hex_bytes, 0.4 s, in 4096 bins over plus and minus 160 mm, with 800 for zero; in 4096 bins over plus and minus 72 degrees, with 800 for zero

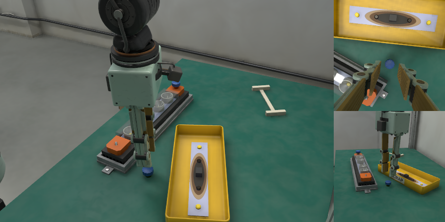R -71 494 549, 0 100 1, -13 1 -99, 42. Camera 578, -2 57 82, 100 4 0

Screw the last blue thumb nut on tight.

80580E8518018037F5C2B
